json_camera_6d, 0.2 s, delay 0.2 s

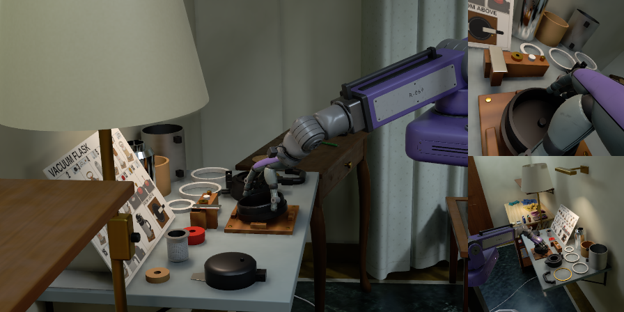R 66 110 1853, -16 97 20, -59 -25 77, 93, tips 18 -13 121, 21 100 119, 4 107 121, -14 112 117, -29 101 99. Base. Camera 694, -4 -96 -28
{"arm": {"position": [0.066, 0.110, 1.853], "rotation": [-0.791, -0.004, -0.611, -0.590, -0.255, 0.766], "gripper": 0.093, "thumb": [0.018, -0.013, 0.121], "index": [0.021, 0.100, 0.119], "middle": [0.004, 0.107, 0.121], "ring": [-0.014, 0.112, 0.117], "little": [-0.029, 0.101, 0.099]}, "base": [0.000, 0.000, 0.000]}

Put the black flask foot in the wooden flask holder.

{"arm": {"position": [0.064, 0.112, 1.855], "rotation": [-0.791, -0.006, -0.612, -0.591, -0.251, 0.766], "gripper": 0.093, "thumb": [0.017, -0.016, 0.118], "index": [0.021, 0.104, 0.117], "middle": [0.004, 0.113, 0.118], "ring": [-0.014, 0.117, 0.114], "little": [-0.029, 0.104, 0.097]}, "base": [0.000, 0.000, 0.000]}
